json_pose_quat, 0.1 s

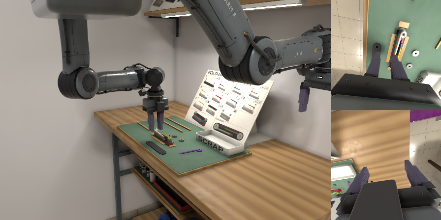R 636 -194 224, 0 0 -100, 0 -100 0, 94. L 335 287 80, 0 -1 -100, 100 0 0, 29. Base. Camera -161 -628 452, 49 83 -28, 86 -51 0
{"right": {"position": [0.636, -0.194, 0.224], "rotation": [0.000, -1.000, 0.000, 0.000], "gripper": 0.094}, "left": {"position": [0.335, 0.287, 0.080], "rotation": [0.003, 0.707, 0.708, -0.002], "gripper": 0.029}, "base": [0.000, 0.000, 0.000]}

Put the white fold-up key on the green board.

{"left": {"position": [0.356, 0.325, 0.081], "rotation": [0.001, 0.706, 0.708, 0.001], "gripper": 0.024}}
